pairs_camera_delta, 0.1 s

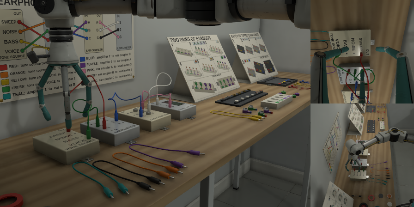R -237 39 845, 0 97 25, -31 -23 92, 99, tips 0 -57 200, 48 28 200, -48 28 200. Base. Camera 318, 0 -97 -25

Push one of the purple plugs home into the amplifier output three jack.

position x=+0 y=-7 z=-1 grip=-1 thumb thumb_x=+0 thumb_y=+0 thumb_z=+0 index index_x=+0 index_y=+0 index_z=+0 middle middle_x=+0 middle_y=+0 middle_z=+0 | base forward=+0 left=+0 turn_left=+0.0
